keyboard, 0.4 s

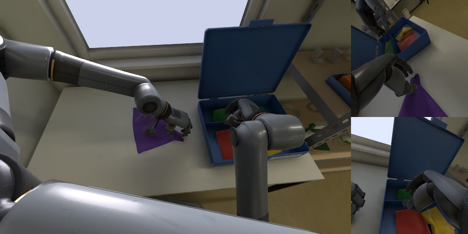R 190 446 301, -27 93 24, 35 -14 93, 22, tips 17 27 123, 25 66 124, 6 66 125, -14 66 121. L 9 541 286, -7 100 -1, -99 -7 -12, 30, tips 17 -24 123, 26 -70 125, 6 -70 124, -15 -70 121. Base. Head 10 56. Camera 1398, 0 83 56, 100 0 0

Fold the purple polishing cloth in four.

L> a12 r34 w8 q2 l2
